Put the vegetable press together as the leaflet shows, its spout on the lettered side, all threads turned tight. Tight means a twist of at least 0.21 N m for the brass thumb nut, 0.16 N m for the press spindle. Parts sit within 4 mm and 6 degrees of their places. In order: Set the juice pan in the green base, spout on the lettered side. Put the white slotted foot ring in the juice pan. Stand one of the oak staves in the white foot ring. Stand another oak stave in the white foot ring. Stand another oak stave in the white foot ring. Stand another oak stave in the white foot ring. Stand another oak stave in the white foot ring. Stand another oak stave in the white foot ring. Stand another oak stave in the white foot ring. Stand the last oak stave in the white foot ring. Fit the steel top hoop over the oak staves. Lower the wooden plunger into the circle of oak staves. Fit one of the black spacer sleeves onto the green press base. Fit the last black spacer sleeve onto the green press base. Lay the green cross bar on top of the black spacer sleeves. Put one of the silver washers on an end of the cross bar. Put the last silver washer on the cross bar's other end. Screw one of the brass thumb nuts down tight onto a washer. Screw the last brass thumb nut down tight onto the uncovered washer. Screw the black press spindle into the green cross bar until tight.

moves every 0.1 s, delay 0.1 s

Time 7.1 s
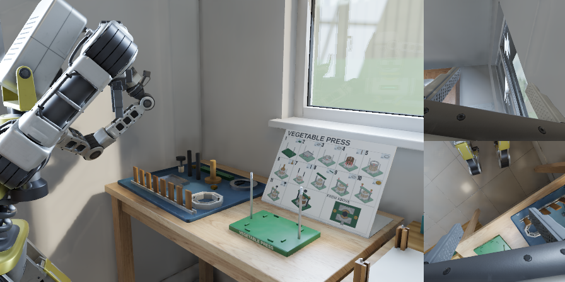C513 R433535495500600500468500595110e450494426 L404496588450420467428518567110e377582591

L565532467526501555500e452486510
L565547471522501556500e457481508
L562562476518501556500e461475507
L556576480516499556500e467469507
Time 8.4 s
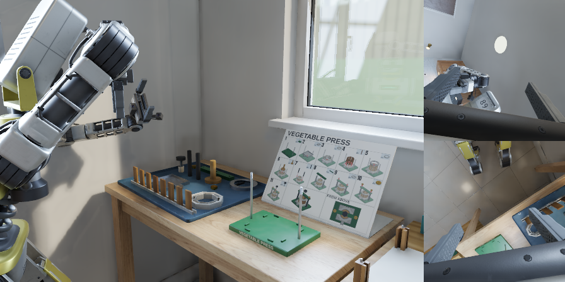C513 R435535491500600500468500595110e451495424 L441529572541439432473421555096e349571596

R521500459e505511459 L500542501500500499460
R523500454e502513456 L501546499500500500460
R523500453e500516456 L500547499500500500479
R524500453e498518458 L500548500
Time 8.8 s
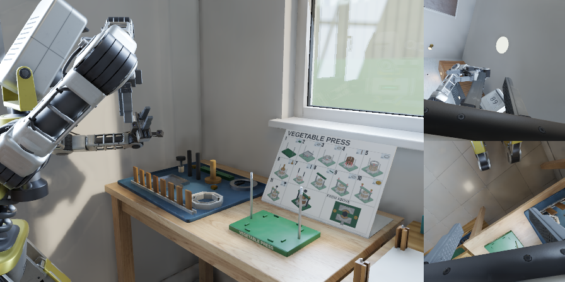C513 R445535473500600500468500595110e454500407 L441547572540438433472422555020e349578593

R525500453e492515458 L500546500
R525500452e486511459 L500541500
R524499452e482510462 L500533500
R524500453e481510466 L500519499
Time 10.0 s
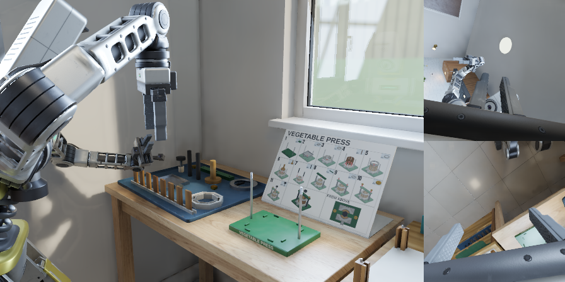C513 R470535425500600500467500595110e440514369 L441570572540438433472422555021e352589588

hold
L500493500
L501484500
L504479497
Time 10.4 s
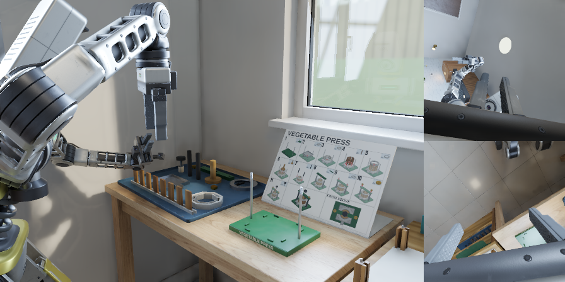C513 R470535426500600500468500595110e440514369 L441568572540438433472422555021e352588588

L508477494
L513471491
L518466488
L521464485
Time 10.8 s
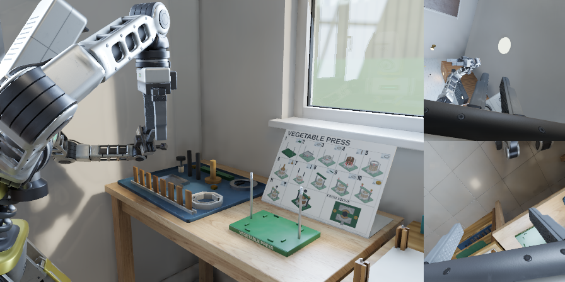C513 R470535426500600500468500595110e440514370 L446556569540438433472422555021e353586590

L523463484
L525464483
L525466482
L524472483
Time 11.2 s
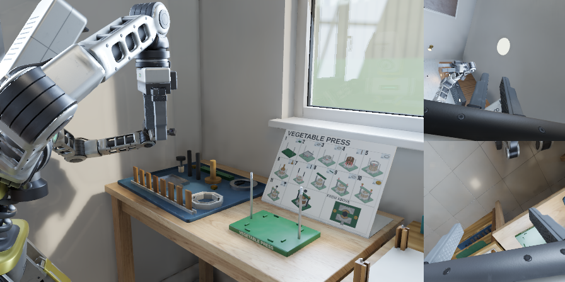C513 R470535426500600500468500595110e440514370 L457539561540438432472422555021e362585591

L522478485
L519485488
L514490490
L508495495
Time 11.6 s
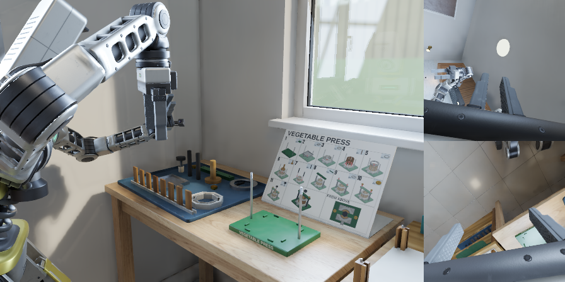C513 R470535426500600500468500595110e440514370 L466531555540438432472422555021e373584590

hold
hold
hold
L500501499
L499501494503502500500
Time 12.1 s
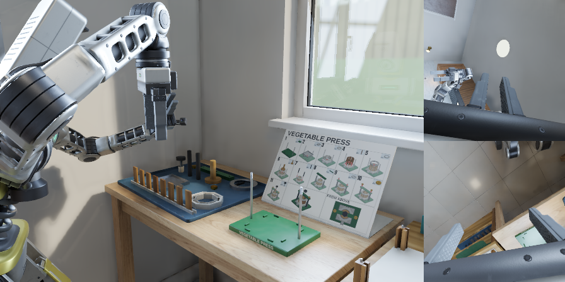C513 R470535426500600500468500595110e440514370 L467530555540438433472422555021e376584590

L498503486506504500500
L497506478510506500500
L495511470515509500500
L493515466520511501500
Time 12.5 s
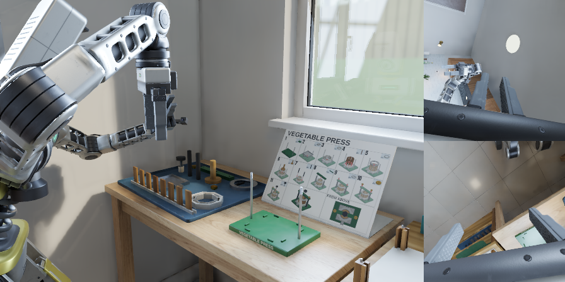C513 R470535426500600500468500595110e440514370 L466532547535447423476415548021e377582591

L492523463525513503500
L491531465529513504500
L490538471532512506500
L489545479536511508500
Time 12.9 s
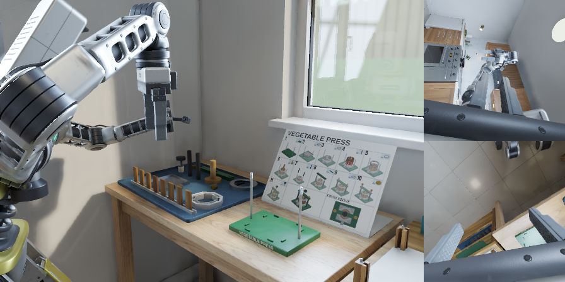C513 R470535426500600500468500595110e440514370 L463543531520483403488402514021e382574593

L491550491539509510500
L493552506541505511500
L494550521542501511500
L495545535542497512500e503469504
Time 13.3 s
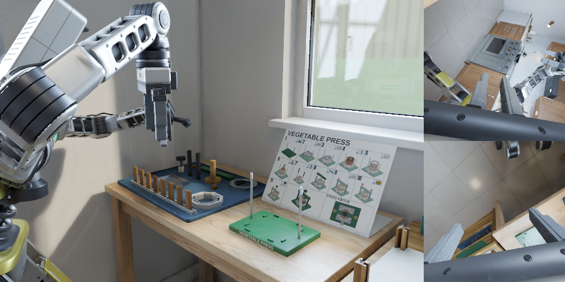C513 R470535426500600500468500595110e440514370 L459566530507543410503410457021e387562595

L497537546541493511500e503467503
L498527554540490510500e501470502
L497517556537488508500e498475501
L497508555533487506500e497479501
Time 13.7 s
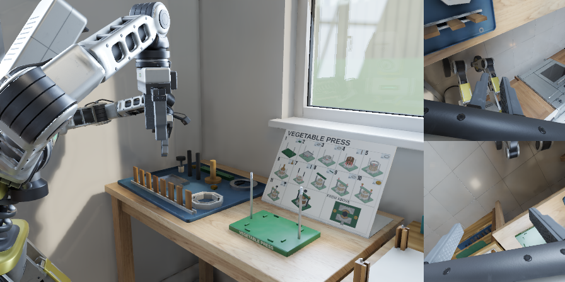C513 R470535426500600500468500595110e440514370 L457580551503588452525453415021e388549597

L496502551528487505500e498481500
L496498544523489504500e497484500
L496496535518491503500e497489500
L497495524513493501500e497490500
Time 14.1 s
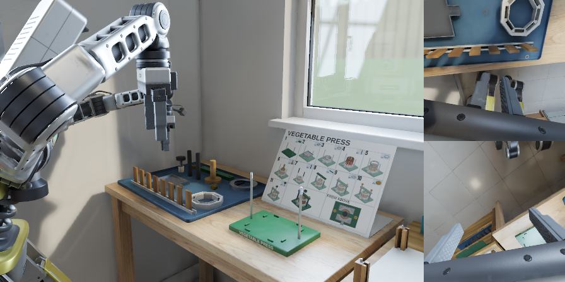C513 R470535426500600500468500595110e440514369 L455581572501600490543491410021e386541597

L498497513508496500500e498494500
L499499505e500499500
hold
hold
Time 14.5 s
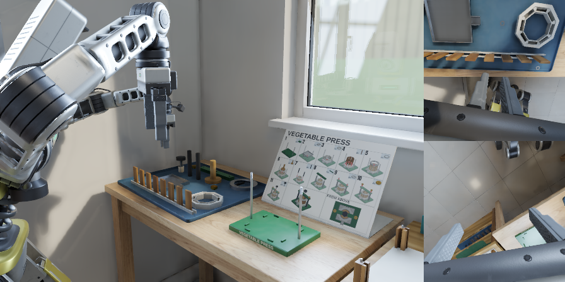C513 R470535426500600500468500595110e440514370 L454580578500600500548500412021e385538597

hold
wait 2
B500500496
B500500486
B500500473
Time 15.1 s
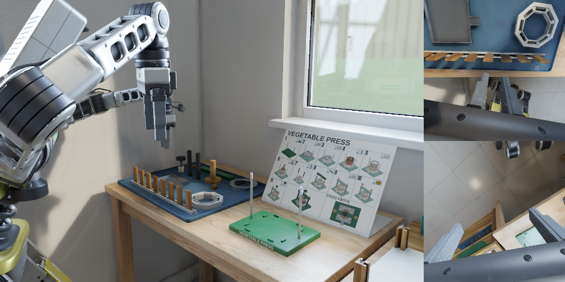C513 R470535425500600500468500595110e439514369 L455580577500600500547500412021e386538597

R500500499 L501499499 B500500459
B500500447
R500500499 L501500499 B500500438
R499500499 B500500432
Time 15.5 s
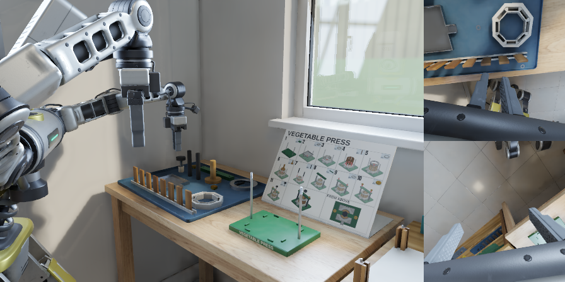C513 R463535411500600500482500598110e427514361 L469580564500600500535500406021e401538594

L500500499 B500500429
B500500429
R500500500 B500500433
B500500439
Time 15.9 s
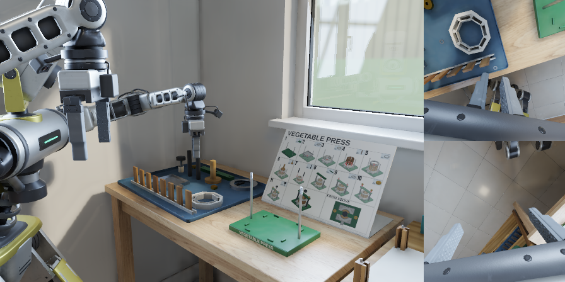C513 R447535392500600500504500600110e402514351 L487580539500600500513500401021e427538584

B500500448
L500500501 B500500460
R501500501 B500500473
B500500487
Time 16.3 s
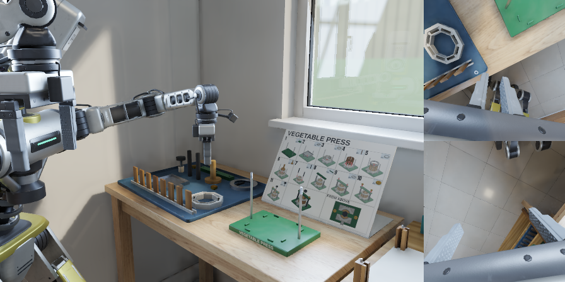C513 R435535381500600500518500598110e382514347 L496580521500600500499500400021e445538572

R501500501 L500500502 B505500497
B515500501
L501501500 B528500501
B541500500
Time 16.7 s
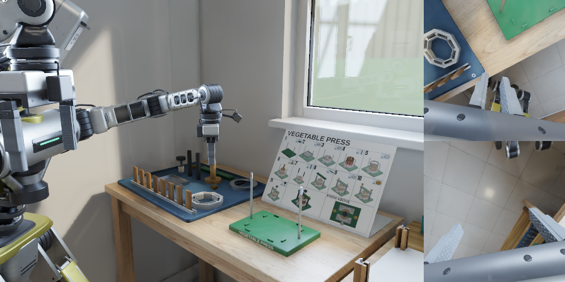C513 R438535380500600500519500598110e382514347 L500579519501600500498500400021e449538570

B551500500
B557500500
B560500500
B560500500
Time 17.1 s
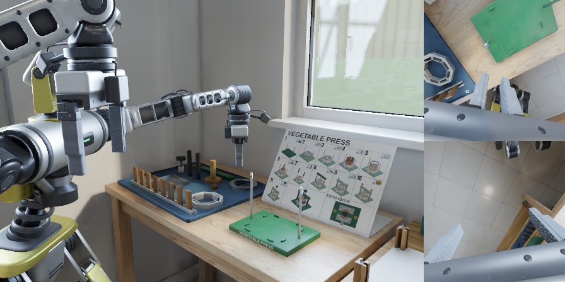C513 R461535375500600500519500598110e403514342 L523580515500600500498500400021e470538566

B557500500
B551500500
B542500500
B530500500
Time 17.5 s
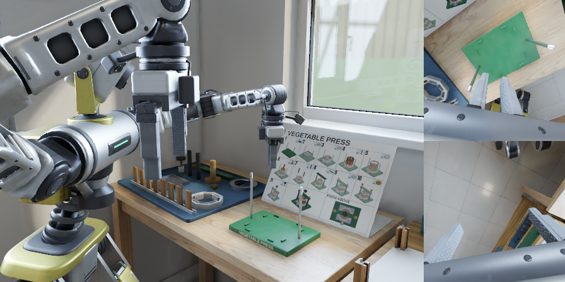C513 R486536370500600500519500598110e428514337 L547580510500600500498500400021e495538561

B517500500
B505500502
B499500511
B499500525
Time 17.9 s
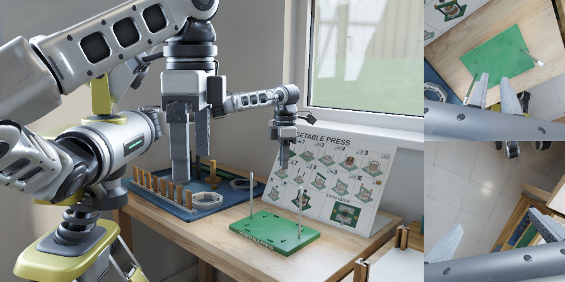C513 R492536369500600500519500598110e437514336 L553580509500600500498500400021e504538560

R501500501 L500500501 B500500540
B500500553
L499500501 B500500562
L499500501500499500500 B501500567
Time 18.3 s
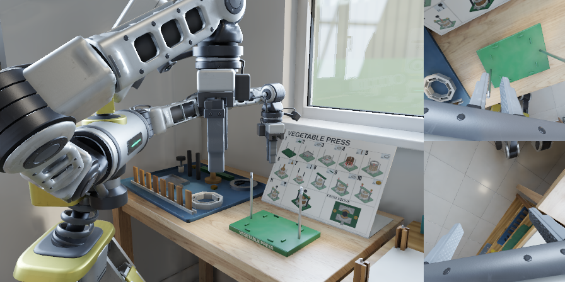C513 R503536379500600500505500600110e451514338 L544580526500600500512500401021e491538568

R501500500 B501500569
B500500569
B500500565
B500500557
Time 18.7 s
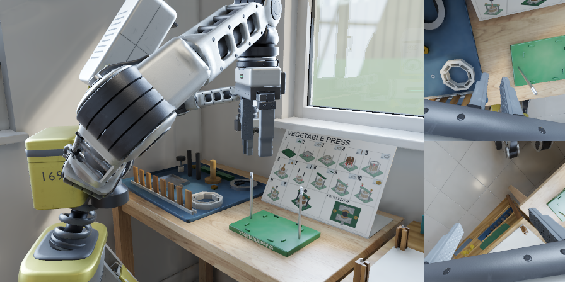C513 R519535398500600500484500599110e476513346 L527580550500600500533500406021e466538580

B500500547
B500500534
R499500499 B500500520
L501500499
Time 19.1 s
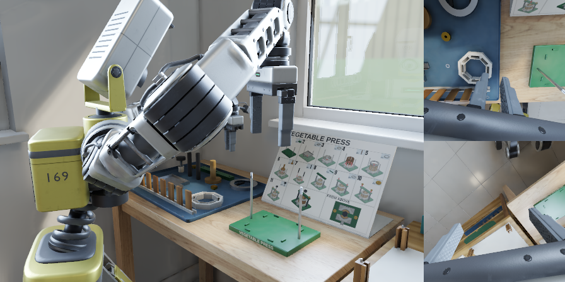C513 R526535411500600500471500596110e492513355 L515580563500600500545500411021e448538585

hold
R500500499 L501500499
hold
L500500500500501500500
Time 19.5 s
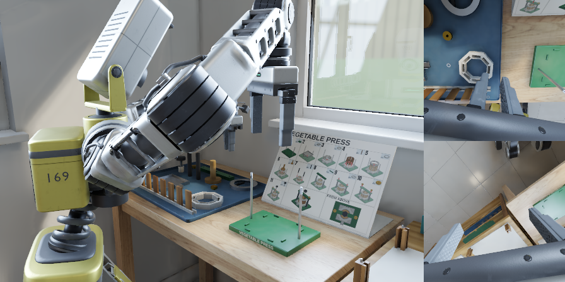C513 R526535411500600500471500596110e493514356 L515580563500600500546500411021e447538585

hold
hold
L493499507500499500500
L485499515
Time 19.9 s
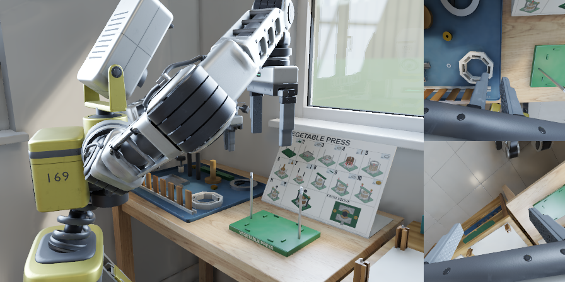C513 R526535411500600500471500596110e493514356 L514580563500600500545500411021e447538585

L477502522500498500500
L472507527500497500500
L469512531500497500500
L467514533500497500500
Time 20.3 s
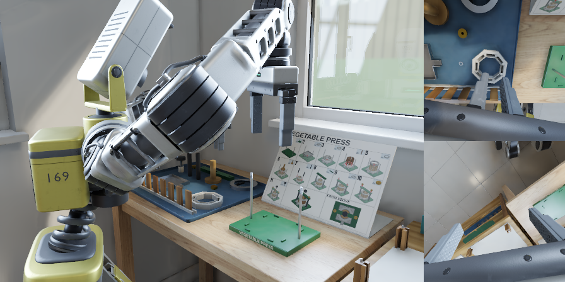C513 R526535411500600500471500596110e493514356 L503582574501600500548500412021e436540588

L465516534500497500500
L465516534500497500500
L466517533500497501500
L466517533500497501500
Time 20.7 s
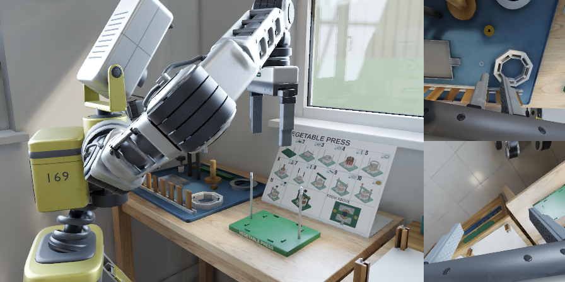C513 R526535411500600500471500596110e493514356 L487589588501600500552500415021e418544590

L466518533500496500500
L466518533500496500500
L466518533500497500500
L467519533500497500500
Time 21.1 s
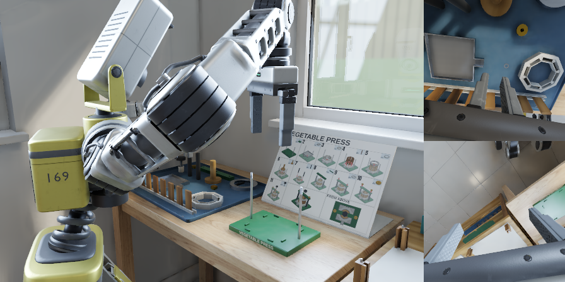C513 R526535411500600500471500596110e493514356 L472597603500600500557500418021e403547588

L467520533501497500500
L467520533501497500500e481503494
Re500502500 L467520532500497500500e485504494
L467521532500497500500
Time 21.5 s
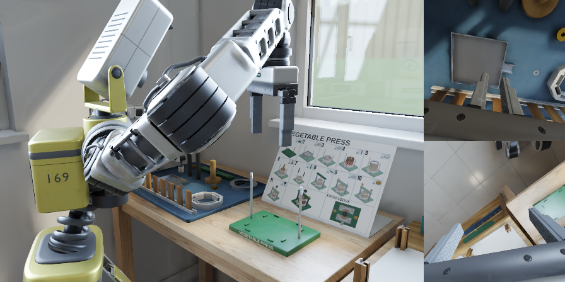C513 R526536411500600500471500596110e493514356 L457606617500600500561500420021e393547585

L469521531500497500500
L470522529500497501500
L475520524501498500500
L481518518501498500500
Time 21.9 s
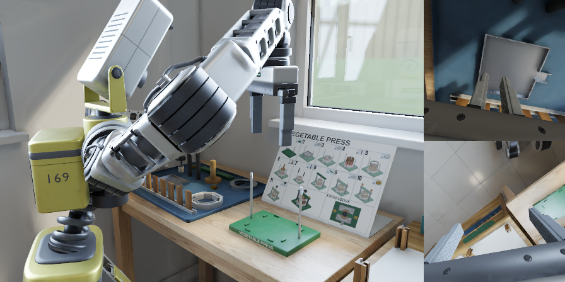C513 R526535411500600500471500596110e493514356 L443615630500600500564500423021e390548583

L488518511
L496517505
L499510501
L500503500
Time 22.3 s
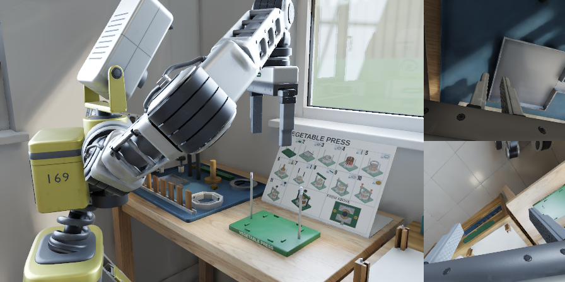C513 R526535411500600500471500596110e493514356 L438623634500600500565500424021e391548584

hold
hold
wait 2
L501511499
L501521498
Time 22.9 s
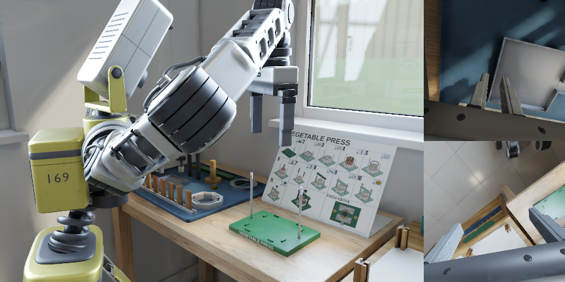C513 R526535411500600500471500596110e493514356 L439623634500600500565500424021e391548584

L500520499500499500500
L500513500
L500506500
hold
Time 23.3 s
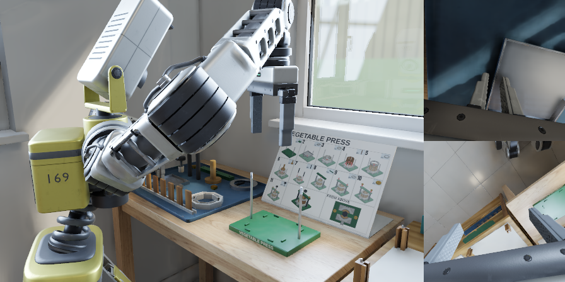C513 R526535411500600500471500596110e493514356 L439631634500600500566500425021e393548585

hold
L500500500500500500479
hold
hold
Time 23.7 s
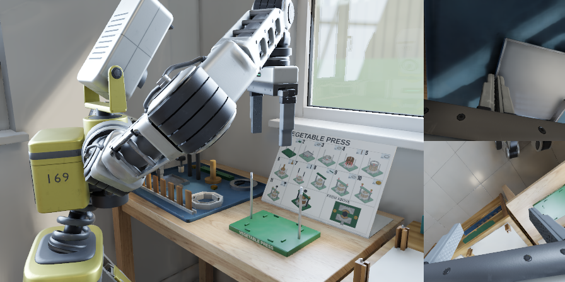C513 R526535411500600500471500596110e493514356 L439631634500600500566500425002e393548585

hold
L500498500
L502487498500501500500
L505475495500502500500
Re500500499 L513467487500505499500e490501496
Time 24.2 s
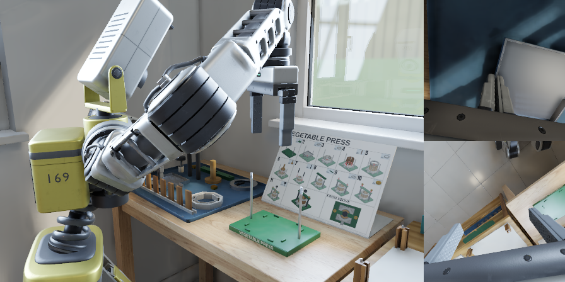C513 R526535411500600500471500596110e493514356 L439627633500600501565501424003e393548585

L521465478499508499500e492502497
L527467472499510500500e498501499
L529471469499511500500
L532475467499512500500
